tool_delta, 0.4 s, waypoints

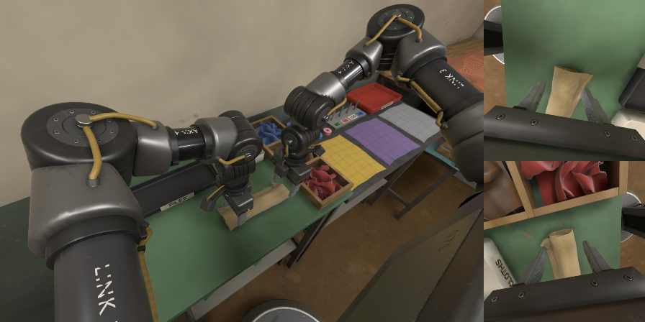R 161 557 412, 0 100 0, 54 0 -84, 66. L 2 559 316, 1 100 0, -55 0 84, 66. Base. Camera 615, 3 74 67, 100 -5 0

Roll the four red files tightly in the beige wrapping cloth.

R499499520500500500496 L499499520499501501495 B500500500
